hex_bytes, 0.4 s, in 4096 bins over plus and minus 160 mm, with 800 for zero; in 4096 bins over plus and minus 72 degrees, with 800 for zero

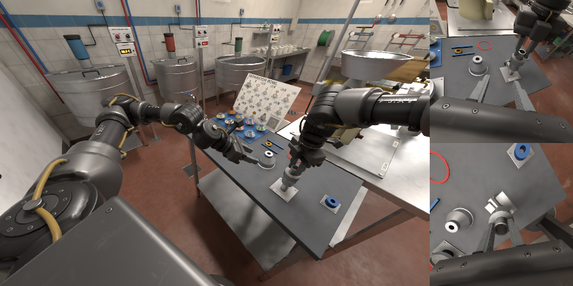R 305 428 350, 0 100 0, 18 0 -98, 28. L 143 394 387, 81 57 12, 15 -1 -99, 49. Base. Camera 572, 0 65 76, 100 0 0

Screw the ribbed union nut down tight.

7F77F7835800800800FFF8008008008008008008DC800800800
